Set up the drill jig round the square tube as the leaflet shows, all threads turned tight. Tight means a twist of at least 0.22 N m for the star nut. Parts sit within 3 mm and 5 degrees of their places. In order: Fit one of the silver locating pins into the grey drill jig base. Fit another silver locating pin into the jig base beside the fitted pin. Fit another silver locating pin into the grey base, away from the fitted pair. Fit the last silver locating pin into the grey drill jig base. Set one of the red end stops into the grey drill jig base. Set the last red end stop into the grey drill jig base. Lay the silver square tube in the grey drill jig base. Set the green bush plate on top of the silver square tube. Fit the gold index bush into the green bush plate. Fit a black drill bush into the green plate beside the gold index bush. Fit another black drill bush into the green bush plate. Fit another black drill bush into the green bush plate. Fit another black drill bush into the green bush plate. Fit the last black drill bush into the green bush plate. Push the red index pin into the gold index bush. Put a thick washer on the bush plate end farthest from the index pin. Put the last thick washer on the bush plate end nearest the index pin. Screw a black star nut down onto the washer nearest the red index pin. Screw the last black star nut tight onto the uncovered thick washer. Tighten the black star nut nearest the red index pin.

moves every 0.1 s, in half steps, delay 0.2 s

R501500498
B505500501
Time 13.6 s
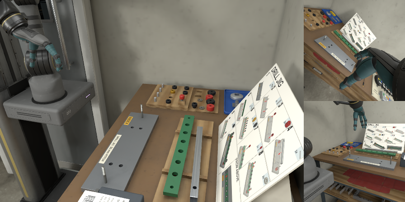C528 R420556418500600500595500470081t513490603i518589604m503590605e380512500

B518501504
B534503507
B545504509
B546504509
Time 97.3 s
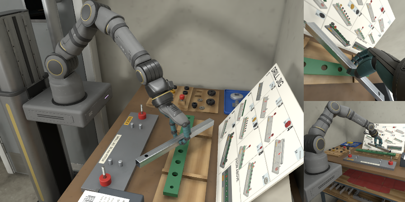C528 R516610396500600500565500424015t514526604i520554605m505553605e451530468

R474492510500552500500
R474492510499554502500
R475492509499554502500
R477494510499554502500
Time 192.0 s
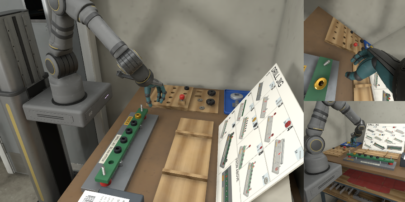C528 R501606450502600499574499568033t513516604i520562605m506563606e428516466

R575504631
R575504631
R576502634502500501500
R574502632
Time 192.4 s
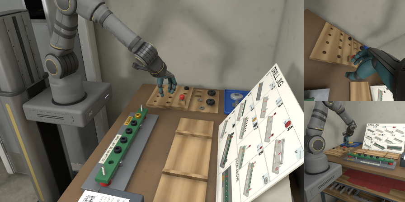C528 R513607471501600499574500568033t513516604i520562605m506563606e433517470

R576504634
R574506632
R574510629
R570514624
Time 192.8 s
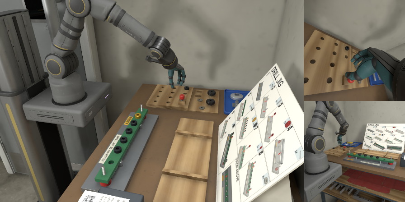C528 R525608491500600499574500568033t513516604i520562605m506563606e440520474

R559526605503500500500
R543542575e549542538
R525548543e537534524
R512544520500500500500e526524513
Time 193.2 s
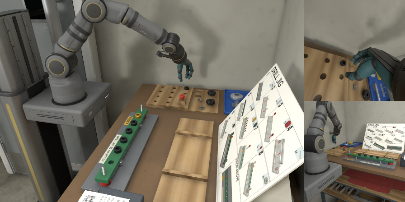C528 R536610511500600499574500568033t513516604i520562605m506563606e450527481

R505532507
R502518501
hold
hold
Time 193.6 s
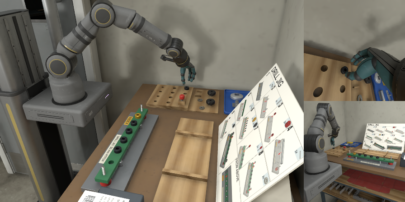C528 R539617517500600500574500568033t513516604i520562605m506563606e455531484

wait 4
R498498496
hold
hold
hold
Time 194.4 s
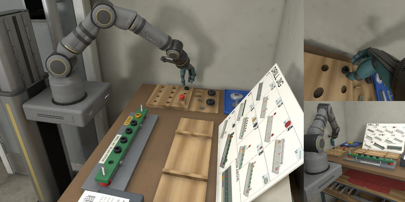C528 R539618517500600500574500568033t513516604i520562605m506563606e455532484

hold
R500508500
R500518497
R500528497
R500532497
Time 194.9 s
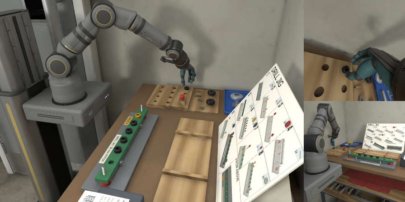C528 R539618516500600500574500568033t513516604i520562605m506563606e455532484

R498528499
R500520500
hold
hold
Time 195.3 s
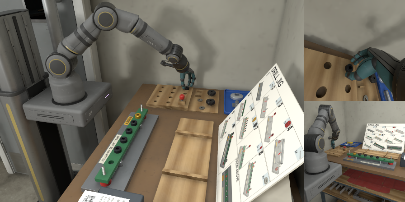C528 R539623516500600500574500568033t513516604i520562605m506563606e457533483

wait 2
Rt500502500i500498500m500496499
Rt500505500i500496500m500494499
Ri500496500m500495500
Rt500504500i500496500m500496500
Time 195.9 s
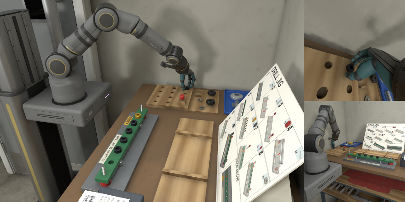C528 R539624516500600500574500568032t513517604i520561605m506562605e458534483

Rt500504500i500496500m500496500
Rt500504500i500496500m500495500
Rt500504500i500496500m500495500
Rt500499500i500495500m500501500
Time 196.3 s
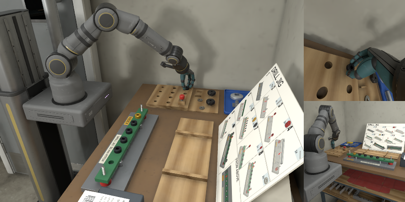C528 R539624516500600500574500568022t513522604i520556605m505556605e457534483

Rt500506499i499498500m500498499
Rt501513497i499497499m500495498
R500496497t501516495i499496498m499494497
R500482497t501511497m499495498
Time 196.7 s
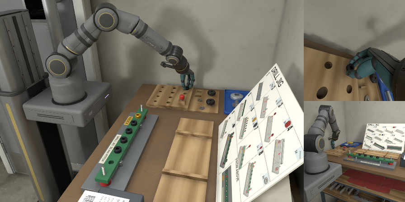C528 R539624516500600500574500568020t513522605i521553606m506554605e457534483

R498464496500502500500t501512497i499493498m500493498
R489444479500508500500m500493498
R478432457500514500500
R460434425500520500500
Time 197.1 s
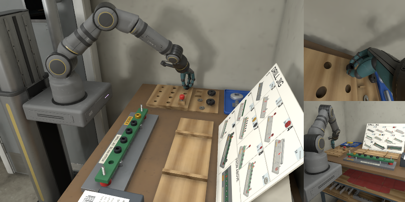C528 R539622516500600500574500568017t513524604i521554605m505553605e457533483

R446444401500524500500
R436458384500526500500
R433470376500526500500t501514496
R431478371500526500500t501516495i498492498m500493497
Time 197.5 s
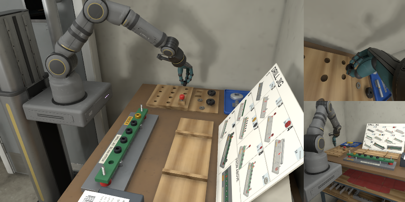C528 R534612507500600500579500561017t513524605i520554605m505553605e448525481

R429482370502526501500t501517495m500492497
R429484370502528501500
R428486369499528502500
R429486370499528502500i499491497
